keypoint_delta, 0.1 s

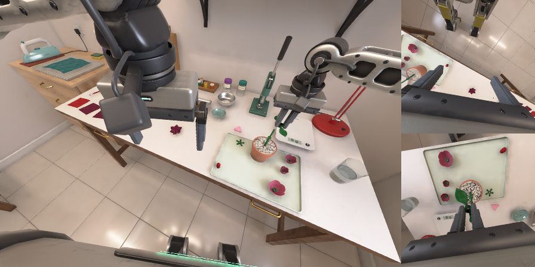R 273 317 322, -1 100 0, -94 -1 34, 14. L -61 196 156, 0 100 0, -99 0 12, 110. Base. Camera 1306, 0 75 66, 100 0 0

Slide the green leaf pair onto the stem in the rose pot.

R505500504497500501506500499 L500500500 B500500500
